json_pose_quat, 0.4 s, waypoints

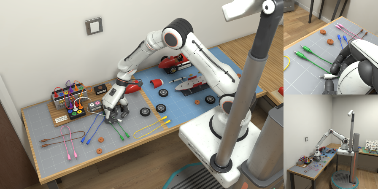R 490 328 4, -26 -3 -96, -11 99 0, 10, tips 25 44 154, 25 89 156, 9 62 105, -14 57 93, -30 55 84. Base. Camera -434 764 1269, 58 -36 -73, -54 -84 -1
{"arm": {"position": [0.490, 0.328, 0.004], "rotation": [0.134, 0.055, -0.989, 0.009], "gripper": 0.010, "thumb": [0.025, 0.044, 0.154], "index": [0.025, 0.089, 0.156], "middle": [0.009, 0.062, 0.105], "ring": [-0.014, 0.057, 0.093], "little": [-0.030, 0.055, 0.084]}, "base": [0.000, 0.000, 0.000]}

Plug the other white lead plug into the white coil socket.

{"arm": {"position": [0.491, 0.325, 0.003], "rotation": [0.154, 0.058, -0.986, 0.011], "thumb": [0.025, 0.044, 0.155], "ring": [-0.014, 0.058, 0.092], "little": [-0.030, 0.056, 0.083]}}
